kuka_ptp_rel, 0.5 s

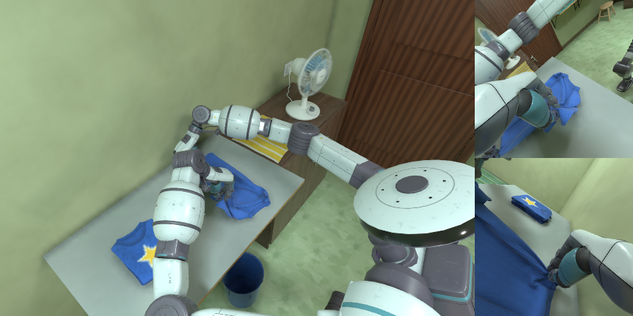R joints 119 27 -74 49 -63 72 117, 966 -118 52, 2 15 -99, 18 97 15, 0, tips 21 46 153, 30 61 154, 4 59 154. L joints 116 29 -67 94 105 -86 -44, 701 -28 108, 2 7 -100, 33 94 8, 0, tips 22 -52 151, 32 -70 155, 6 -65 153. Torso joints 287. Camera 267 518 970, 40 -61 -69, -84 -54 0

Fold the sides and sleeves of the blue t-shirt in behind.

R: PTP_REL {A1 -2.37, A2 2.13, A3 3.14, A4 1.28, A5 3.29, A6 -1.28, A7 -2.70}
L: PTP_REL {A1 2.56, A2 -1.92, A3 -2.38, A4 2.24, A5 -5.49, A6 2.68, A7 13.38}
